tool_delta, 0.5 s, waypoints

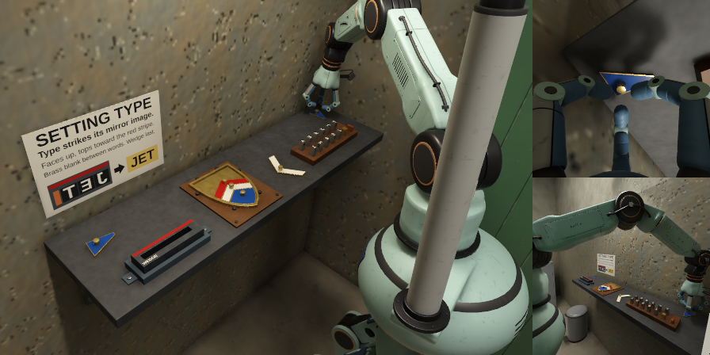R 235 660 1300, -9 99 7, -18 6 -98, 24, tips 0 -20 132, 18 10 132, -17 10 132. Base. Camera 691, 5 60 80, 100 -8 0

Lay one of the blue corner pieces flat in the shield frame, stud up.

R500502523501500500499t500499500i500500500m500500500
